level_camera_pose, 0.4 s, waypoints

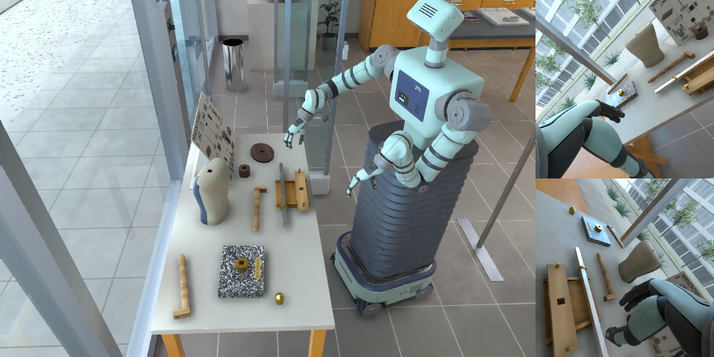R 106 942 1353, 0 100 0, -85 0 -52, 37, tips 13 15 105, 18 64 106, 3 64 105. L 313 894 1005, 0 100 0, 95 0 32, 81, tips 13 10 103, 18 -89 104, 3 -90 105. Base. Camera 1142, -1 64 77, 100 1 0
R527735588500600500415500448037t500500500i500500500m500500500 L578724501500600500595500532081t500500500i500500500m500500500 B500500500

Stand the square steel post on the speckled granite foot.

R524741590500600500417500445022t501517496i500487498m500493499
